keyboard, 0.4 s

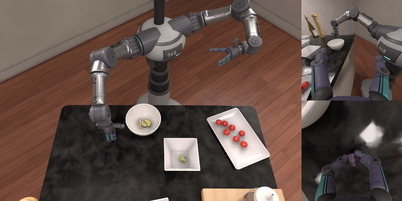R -164 933 457, 16 99 -3, -8 -2 -100, 14, tips 0 -11 96, 8 10 97, -8 18 96. L 271 767 748, -96 14 -23, -21 16 96, 83, tips 0 50 96, 8 -49 97, -8 -49 97. Camera 1859, -1 83 56, 100 1 0

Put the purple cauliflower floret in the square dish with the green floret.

R> d38 r43 s8 i1 e10 l3 x14
